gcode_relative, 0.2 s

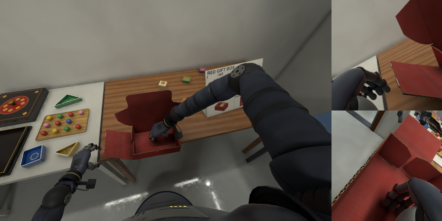R 452 -29 799, -3 -5 -100, -4 100 -5, 40, tips 15 19 124, 21 74 125, 4 74 125, -13 75 122, -27 77 109. L 386 280 855, 40 -20 -89, -91 -6 -40, 55, tips 15 -14 124, 21 -81 125, 4 -85 125, -12 -83 122, -28 -85 109. Base. Head -9 52. Camera 122 -12 1486, 62 -9 -78, -15 -99 0

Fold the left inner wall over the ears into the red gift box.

T1 G91 G1 X0.0 Y0.0 Z0.0 A0.0 B0.0 C0.0 S49.2
T2 G91 G1 X3.5 Y-11.0 Z-23.6 A-1.8 B-1.2 C-0.7 S56.1
T2 M100 (middle) 0.0 1.8 0.0
T2 M100 (little) 0.0 1.1 0.0
